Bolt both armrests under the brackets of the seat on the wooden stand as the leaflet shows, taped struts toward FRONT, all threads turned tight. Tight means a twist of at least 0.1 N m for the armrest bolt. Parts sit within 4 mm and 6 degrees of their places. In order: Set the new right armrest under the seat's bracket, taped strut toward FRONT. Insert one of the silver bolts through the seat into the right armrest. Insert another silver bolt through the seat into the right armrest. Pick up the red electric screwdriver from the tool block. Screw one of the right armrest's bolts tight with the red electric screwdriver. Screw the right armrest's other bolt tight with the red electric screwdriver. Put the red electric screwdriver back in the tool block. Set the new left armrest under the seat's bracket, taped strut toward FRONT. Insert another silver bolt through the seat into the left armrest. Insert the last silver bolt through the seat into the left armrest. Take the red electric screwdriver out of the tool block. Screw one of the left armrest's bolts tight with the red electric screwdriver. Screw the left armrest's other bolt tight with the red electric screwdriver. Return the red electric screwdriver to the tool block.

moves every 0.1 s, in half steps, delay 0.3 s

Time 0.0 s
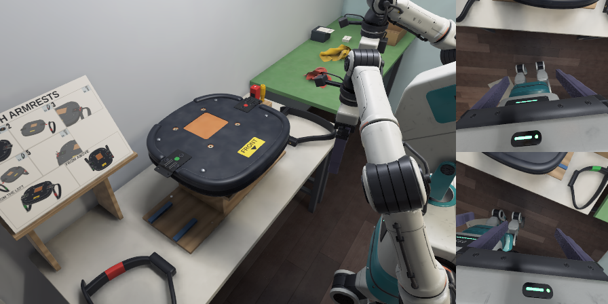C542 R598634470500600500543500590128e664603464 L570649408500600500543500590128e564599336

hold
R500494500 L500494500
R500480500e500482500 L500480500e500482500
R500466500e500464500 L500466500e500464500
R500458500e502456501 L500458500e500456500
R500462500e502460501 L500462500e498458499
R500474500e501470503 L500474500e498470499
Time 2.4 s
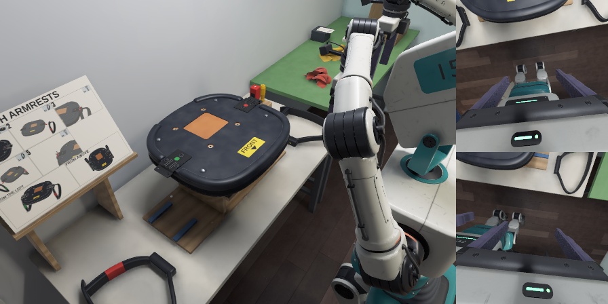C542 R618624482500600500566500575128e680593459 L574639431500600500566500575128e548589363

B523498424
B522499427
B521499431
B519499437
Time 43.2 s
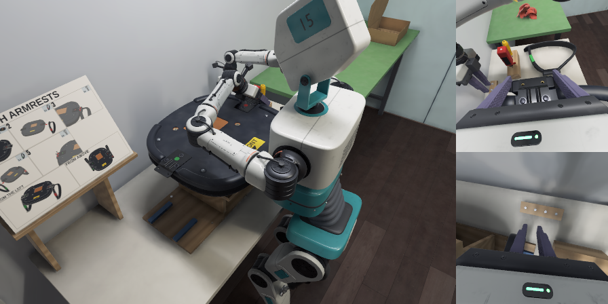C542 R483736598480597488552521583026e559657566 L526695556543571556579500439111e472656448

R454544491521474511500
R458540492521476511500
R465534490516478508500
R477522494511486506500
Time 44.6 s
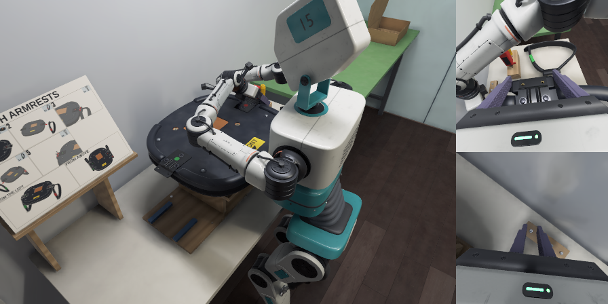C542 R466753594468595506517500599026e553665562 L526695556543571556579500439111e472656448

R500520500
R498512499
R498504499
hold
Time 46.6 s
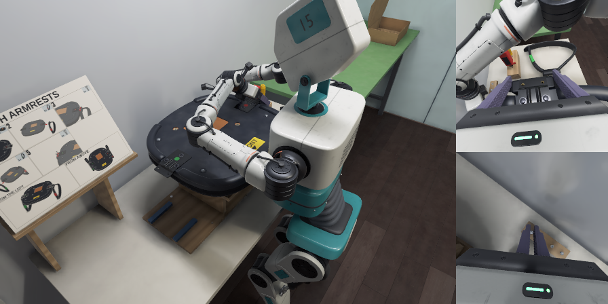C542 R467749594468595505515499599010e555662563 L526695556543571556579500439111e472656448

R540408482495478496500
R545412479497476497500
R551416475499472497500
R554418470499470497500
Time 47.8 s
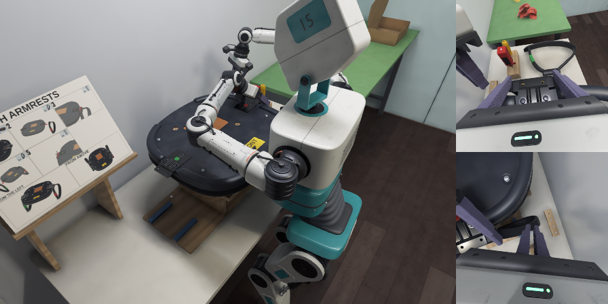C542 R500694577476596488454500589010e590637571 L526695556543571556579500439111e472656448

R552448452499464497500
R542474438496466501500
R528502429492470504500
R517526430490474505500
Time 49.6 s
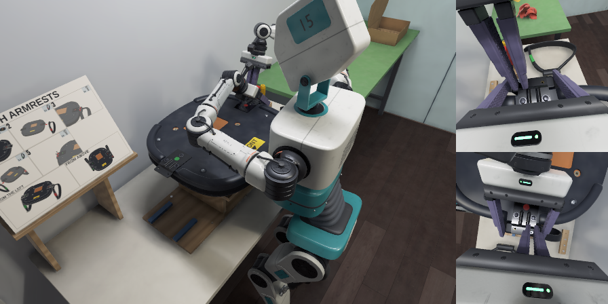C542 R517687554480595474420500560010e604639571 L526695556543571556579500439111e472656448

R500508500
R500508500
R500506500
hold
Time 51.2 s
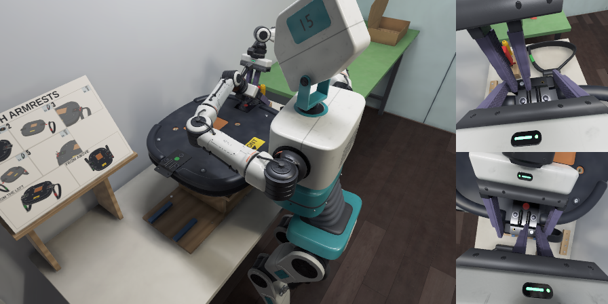C542 R517690554480595474420500560020e604640572 L526695556543571556579500439111e472656448

R504476552502514507504
R506500584503524511500
R499520597504528514506e536522499
R487532590503528511500e522512499
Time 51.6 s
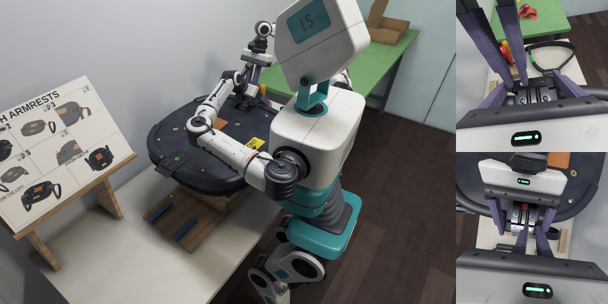C542 R517684556478594475421498562020e604639571 L526695556543571556579500439111e472656448

R466542571503524505500 L496492499
R443554551503520499500 L495474496
R427564537502518494500 L492450491e496466492
R421566528501516492500 L490426486500498500500
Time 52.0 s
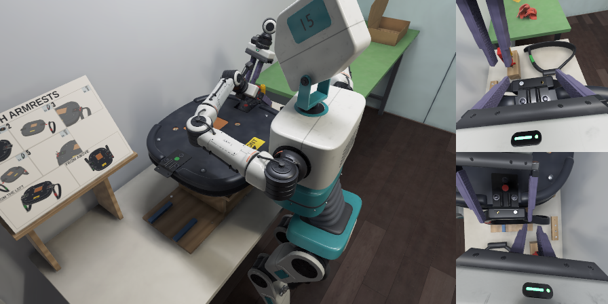C542 R516687575466592482435491575026e610642571 L526695556543571556579500439126e472656448

R420568526501516490500 L484426473498490499496
R418568525501516490500 L476446458496480499500
R418568525501516492500e392512487 L468466445494472498491
R418566525501516492500e389520478 L464476437494468498500
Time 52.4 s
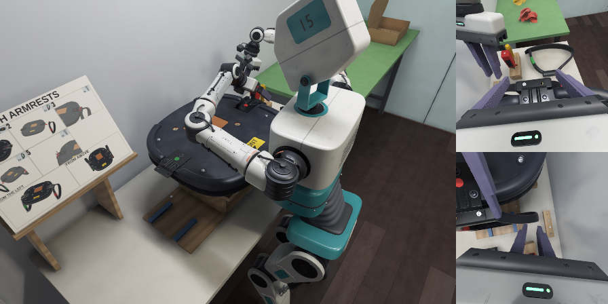C542 R500702585468594487447494584026e591642573 L524682554542571557581500441126e470647445

R424566525503518492500e394528471 L465482435492466497495
R435564523502520494500 L465482435492466497500
R449560521501524496500 L463482435492466497496e487454439
R463556517501530498500 L463482435492466497500
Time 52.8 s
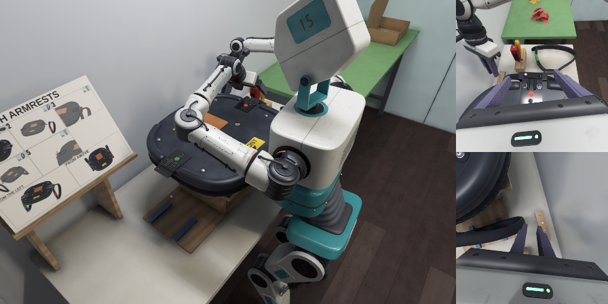C542 R483717592474596490457498590026e567647568 L517675542529573562592497460112e463637432

R477552513500534500500 L463482435492466497495
R489550513501536503500 L463484435492466497500
R496548513501536503500 L463484433492466497495
R497548514499538502500 L463482433492466497500e507462448
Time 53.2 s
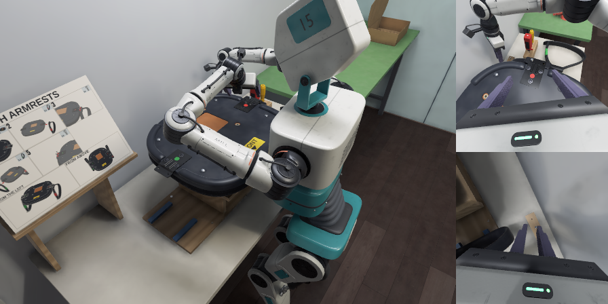C542 R474730596476597494475500597026e554655563 L509671527514575565599494486103e461628418

R497548514499538502500 L463482433491466497495
R499548515501538503500 L464482431491464497500
R500546513501536503500 L464482431492464499496
R500542513499534502500 L464482431492466499500
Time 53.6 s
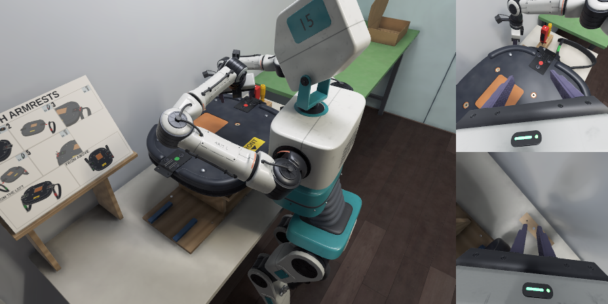C542 R473739599474597500500499600026e555658563 L501667515500578563599492509098e461623409

R499536510499528502500 L464482431492466497495
R498526506500520500500 L464482431492466497500e515478454
R499512504500512500500 L464482431492466497496
R501504503 L465482429492464497500
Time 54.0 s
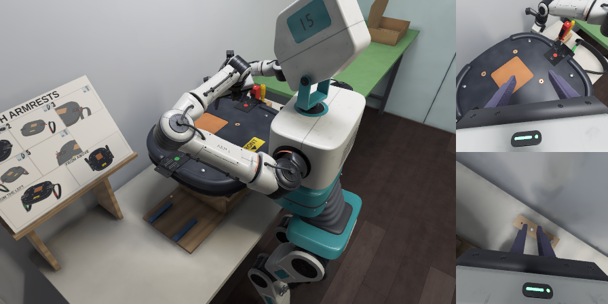C542 R473750602474596508530500595026e553664562 L492663498483581556592492539084e463616396

L465482429492464497495
L465482429492466499500
L465482429492466499495e518486466
L465482429491464497500e518488466
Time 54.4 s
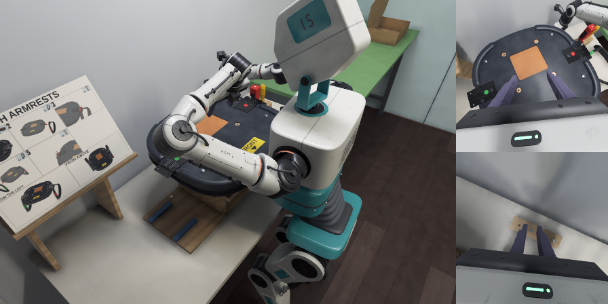C542 R473753603475596510537500593026e552665562 L484659482472584546578493562075e466613386

Re498492499 L467482430492464497495e515492469
L467482430492466497500e512496470
L468482430492466499496e511496472
L472484434492468497500e512498477
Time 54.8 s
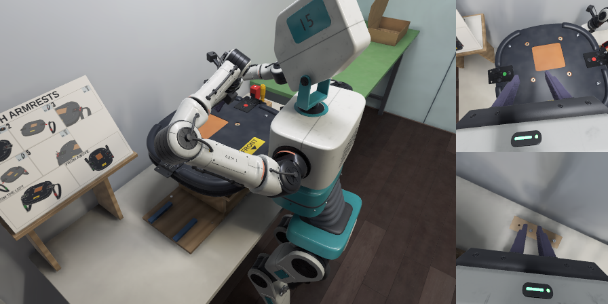C542 R473753603475596510537500593026e552665562 L477655469463587534561495579070e468611380

L475486447494474498500
L482490465496482501500
L492496480497490501500
L498498493498496499500
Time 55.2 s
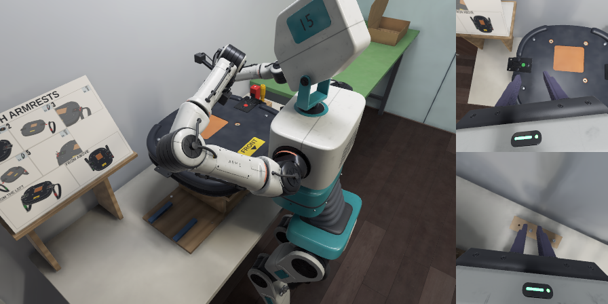C542 R473753603475596510537500593026e552664561 L469651454458589519539498592061e471611373

L499500497
hold
hold
hold
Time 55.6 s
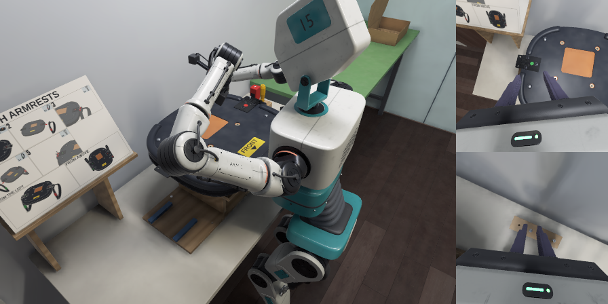C542 R473753603475596510537500593026e552664561 L467650448457589514531500595061e471611371

R498508499
R498518499
R499524497
R498524499
R500518500
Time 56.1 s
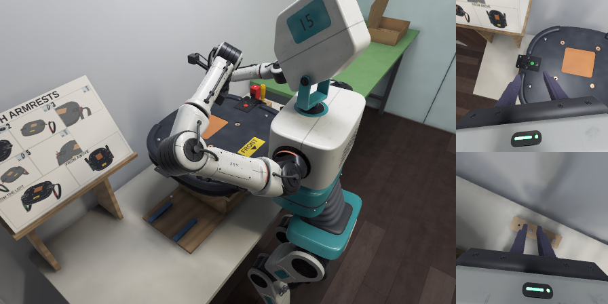C542 R472753603475596510537500593026e552664561 L467650448457589514531500595061e471611371

R500512500
hold
R500502500
R500500500500500500474
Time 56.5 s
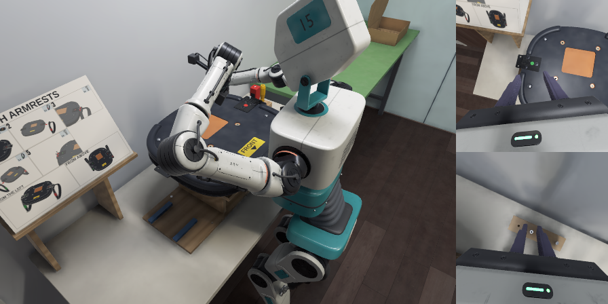C542 R472758603475596510537500593026e550668560 L467650448457589514531500595061e471611371

hold
hold
hold
hold
hold
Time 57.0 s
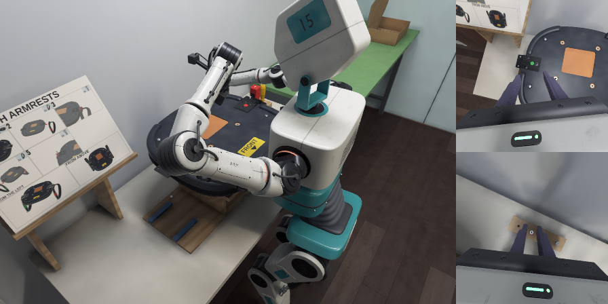C542 R472759602475596510537500593017e550668560 L467650448457589514531500595061e471611371

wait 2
R500492500
R500484500
R500472500
R500466500500496500500
R499468497501484504500
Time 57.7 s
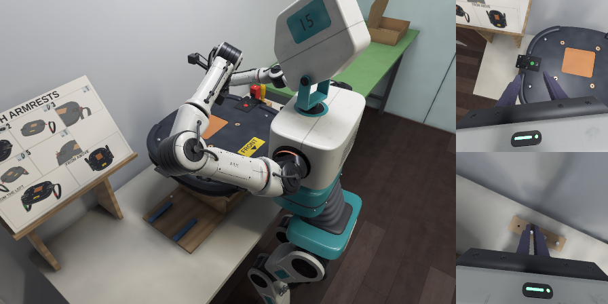C542 R472758602475596510537500593010e551667560 L467650448457589514531500595061e471611371

R496474492499472508500
R499478491497468509500
R497478489496466511500
R497480489496466511500
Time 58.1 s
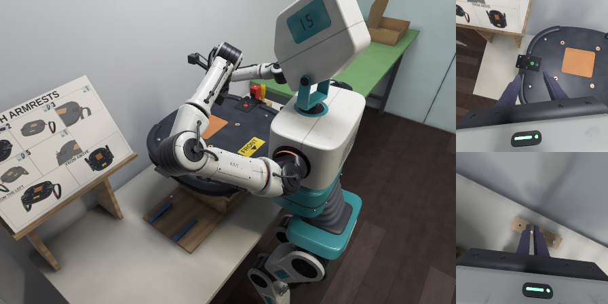C542 R472751602472596508529500596010e555663563 L467650448457589514531500595061e471611371

R499480489497466509500e515500507
R499480491499466510500e511500506
R497478491498466512500e507504504
R500480487497466509500e504506499
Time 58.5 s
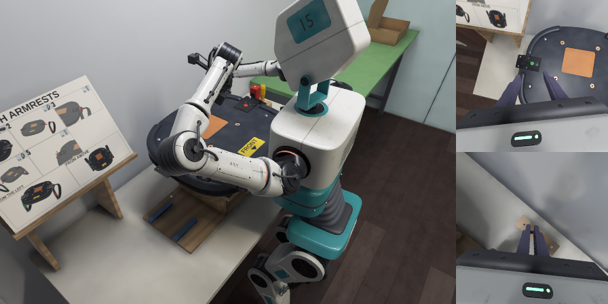C542 R471746600464593498504504600010e560663566 L467650448457589514531500595061e471611371

R502478488497466509500e501504498
R507470485499470508500
R515458482499476508500
R527446477498482506500
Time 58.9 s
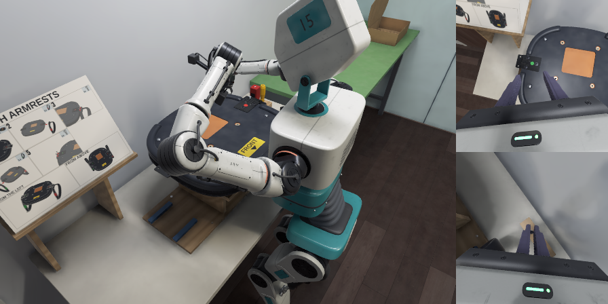C542 R471742597458590486477505597010e561664566 L467650448457589514531500595061e471611371

R536438474499486504500
R542426470499490502500
R547418467499494502500
R549416466e571456513
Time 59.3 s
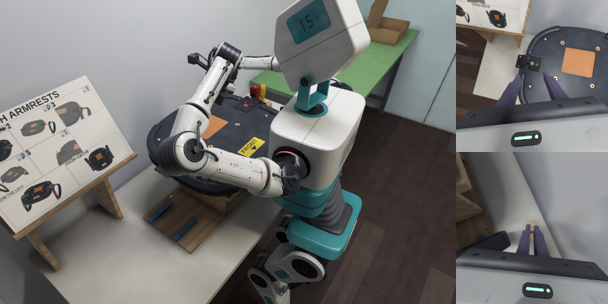C542 R475732593456587479461503592010e571659571 L467650448457589514531500595061e471612371

R551416467500496500500e567460508
R551418467500496500500e562468504
R550418464500496500500e561472499
R551418467
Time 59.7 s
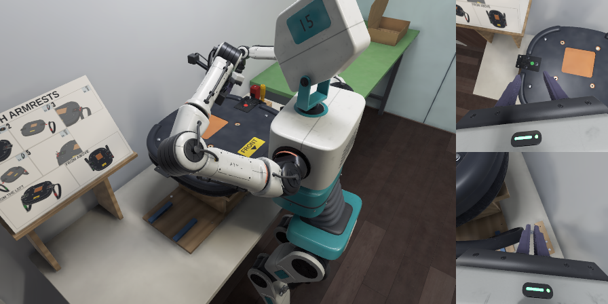C542 R484716587456587478458502591010e583652573 L467650448457589514531500595061e471611371

R551418467500496500500
R550424464501494498500
R549434460501490496500
R551450454504486495500
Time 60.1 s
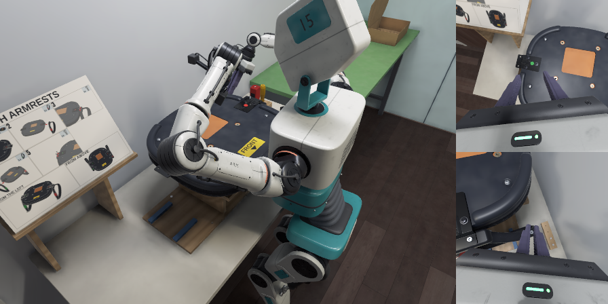C542 R495698579455587478456500590010e597646573 L467650448457589514531500595061e471611371

R553464450504482493500
R552480446506476489500e512486496
R551494441509470486500
R552502439511468485500
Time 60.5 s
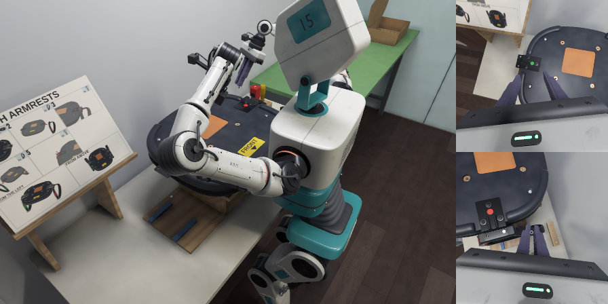C542 R508682569459588477448498586010e607643572 L467650448457589514531500595061e471611371

R552504439511470487500
R548504444509472486500
R543508453508474488500
R527516469505482491500
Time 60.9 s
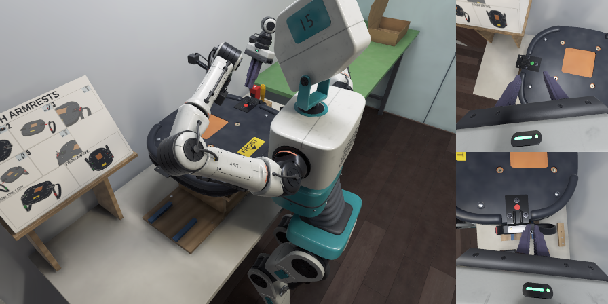C542 R519681556473593477431498572010e609642571 L467650448457589514531500595061e471611371

R511524485501492496500
R504524495
R501516498
R500508500500500500500
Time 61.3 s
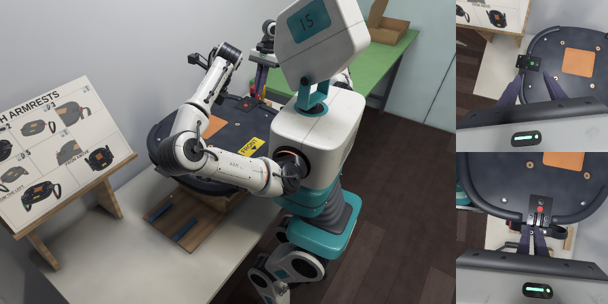C542 R526684547483596479420499560010e609642571 L467650448457589514531500595061e471611371

L500500500
hold
hold
R500502500
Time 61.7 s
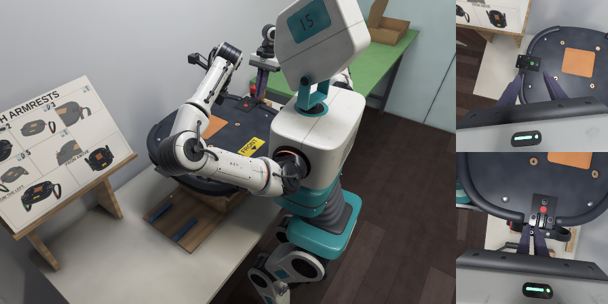C542 R527687546483596478420500560010e609643571 L467650448457589514531500595061e471611371

R499504497
R499506497
R500508500
R500510500
R500510500
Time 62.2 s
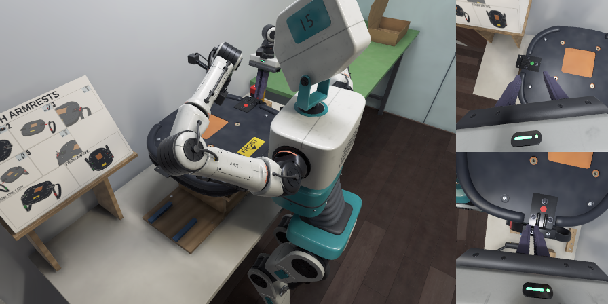C542 R526687546483596478420500560010e609643571 L467650448457589514531500595061e471611371

R500508500e501494498
R500506500
R501504498
hold
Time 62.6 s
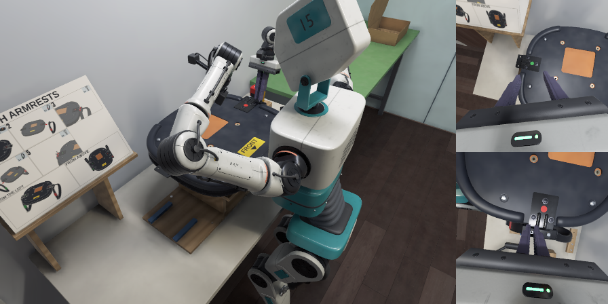C542 R526689546483596478420500560010e610643571 L467650448457589514531500595061e471611371

R500502500
hold
R500500500
hold
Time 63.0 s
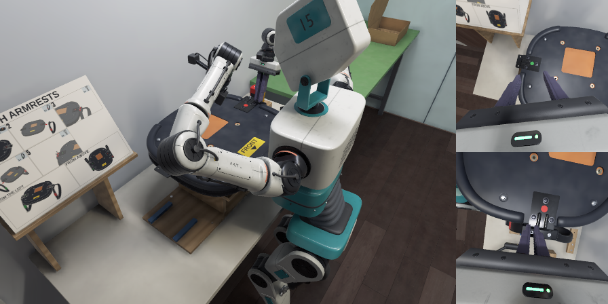C542 R526690546483596478420500560010e610643571 L467650448457589514531500595061e471611371

R500500500500500500510
hold
hold
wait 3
R500496500
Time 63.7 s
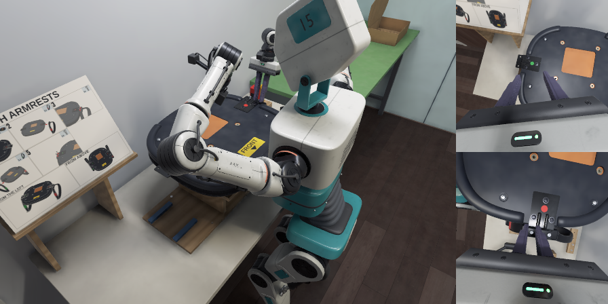C542 R527690546483596478420500560020e610643571 L467650448457589514531500595061e471611371

R500484500
R500472500
R500464506499504502500
R499466516499510504506
R498482531499522508500
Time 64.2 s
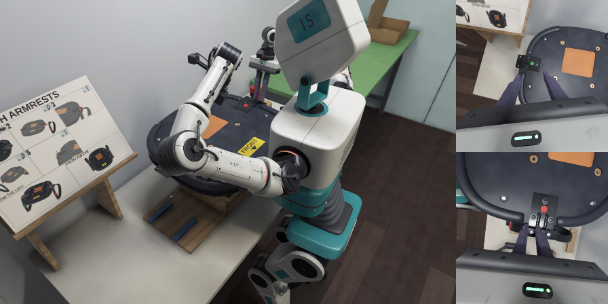C542 R527687546483596478420500560020e610642571 L467650448457589514531500595061e471611371

R497502541499530510510
R497512547498534512500
R496514549498534512505
R498514550498534512500
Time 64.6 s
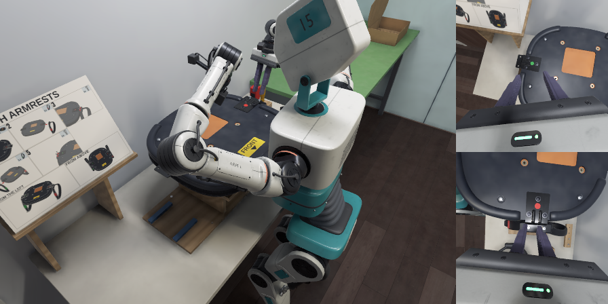C542 R526683552475595481430496571030e614644570 L467650448457589514531500595061e471611371

R497514552498534512504
R497514552498534512500
R497512552498534512505
R498512550500534513500
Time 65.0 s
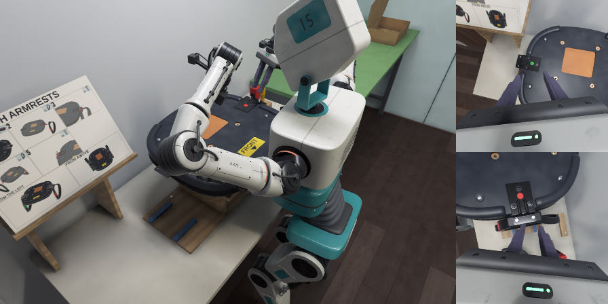C542 R526686563462592487451492587039e622649569 L467650448457589514531500595061e471611371

R498512550499536515505
R497512552497536514500
R499512552498534512504
R499512552498534512500
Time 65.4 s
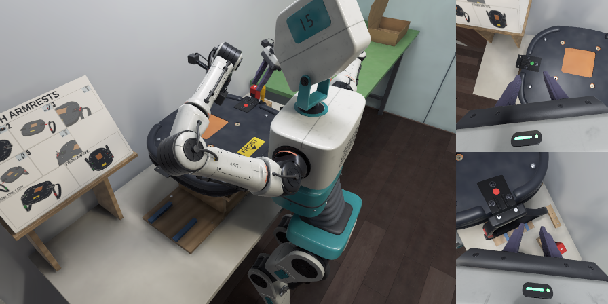C542 R525689575451587498477490597049e629654566 L467650448457589514531500595061e471611371

R499512552498534512505
R499512552500534513500
R501512553500534513504
R502510551498534512500
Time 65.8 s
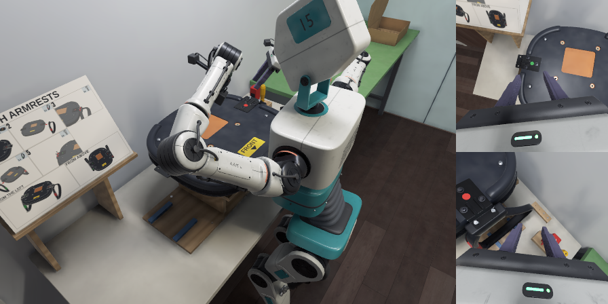C542 R525692586444582510504491599058e633657564 L467650448457589514531500595061e471611371

R501512553498534512505
R501512553498534512500
R502512551497534514504
R502512549498534512500
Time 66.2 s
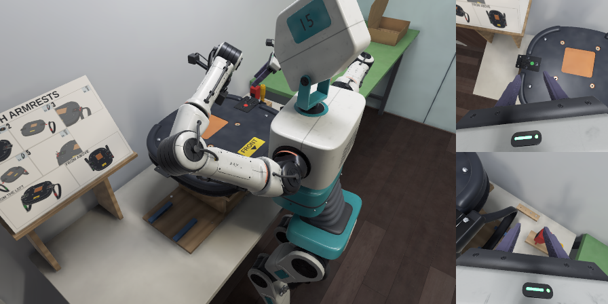C542 R526694598441577524530493595067e636658562 L467650448457589514531500595061e471611371

R504510546501530511500
R502508532499522508500
R502504520500514506500
R501502511
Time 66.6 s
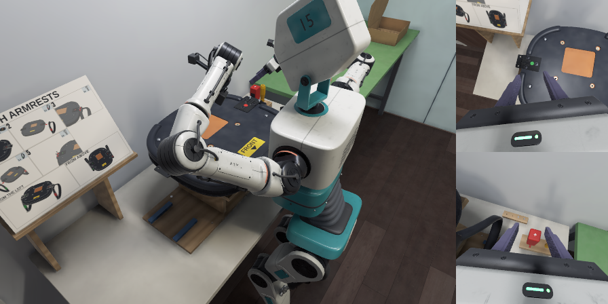C542 R526696608442573536551498586071e637659562 L467650448457589514531500595061e471611371

hold
R500500500
hold
hold
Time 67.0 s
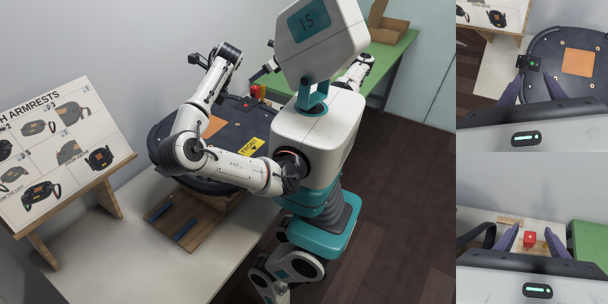C542 R527697612442571541558500581071e637659562 L467650448457589514531500595061e471611371

R497514501
R492534504
R487560508
R484576511
R486576510
R491566508500500500495
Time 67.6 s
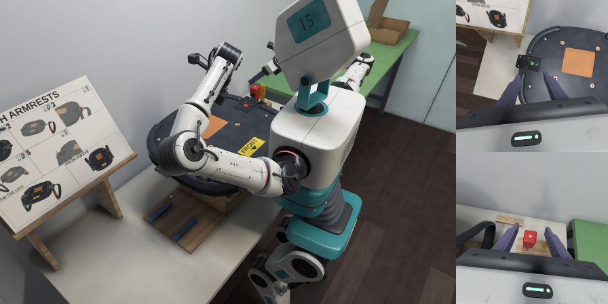C542 R525702612442571541558500582071e636658562 L467650448457589514531500595061e471611371

R497550503
R500536500500500500493
R500524500
R500516500
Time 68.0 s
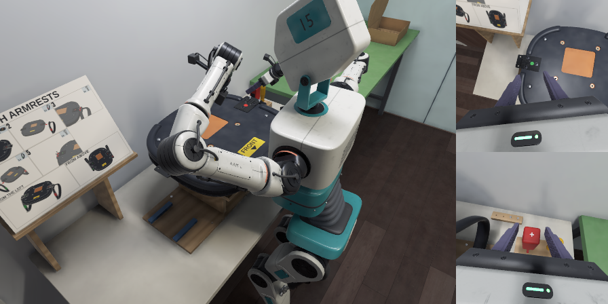C542 R523718614443571541558500582071e632658564 L467650448457589514531500595061e471611371

R500506500
hold
hold
R500500500500500500460
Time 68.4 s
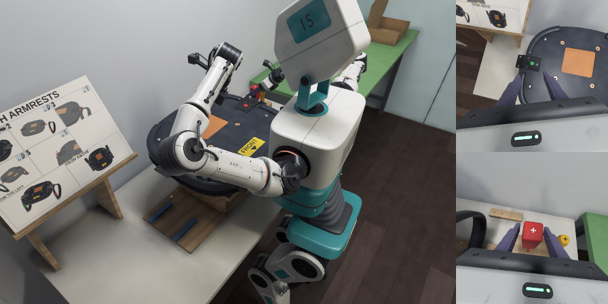C542 R523723614443571541558500582064e632659565 L467650448457589514531500595061e471611371

R500500500500500500460
R500500500500500500460
hold
R500500500500500500460
R500500500500500500460
R500500500500500500490
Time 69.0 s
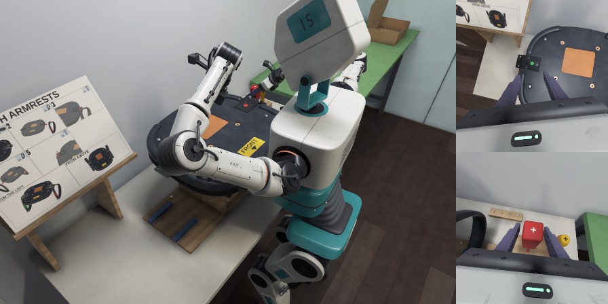C542 R523723614442571541558500582049e632659565 L467650448457589514531500595061e471611371

R500500500500500500490
R500500500500500500490
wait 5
R500488500
R500472500
R500446500
R500430500
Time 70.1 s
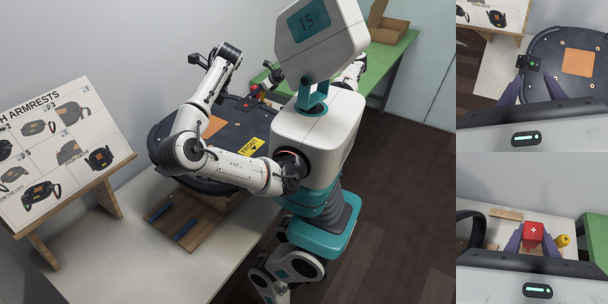C542 R523723614442571541558500582042e632659565 L467650448457589514531500595061e471611371

R500420500
R499414496
R497412478500502500500
R493412458
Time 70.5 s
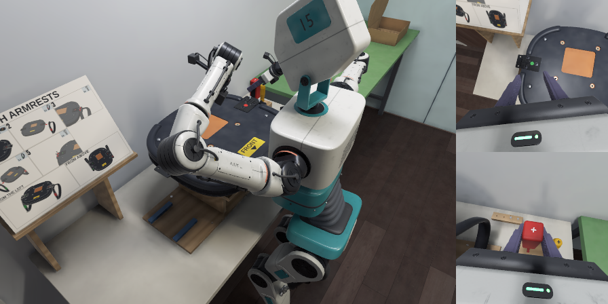C542 R523709614443571541558500582042e633658564 L467650448457589514531500595061e471611371

R489412446502502501500
R489412439
R489414437
R489414437500502500500
